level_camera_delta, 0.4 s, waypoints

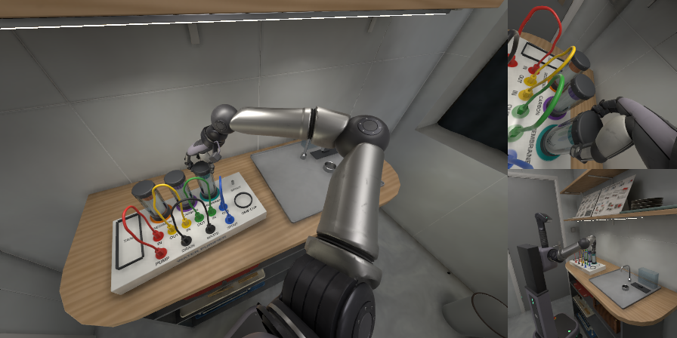R -165 379 383, 0 100 -1, -97 1 22, 51, tips 13 8 105, 20 71 105, 5 73 105, -9 36 48. Base. Head -43 45. Camera 1411, 0 70 71, 100 0 0

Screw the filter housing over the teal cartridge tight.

R501502501500611500486t501506500i499495500m500494500r500501499 B500500500
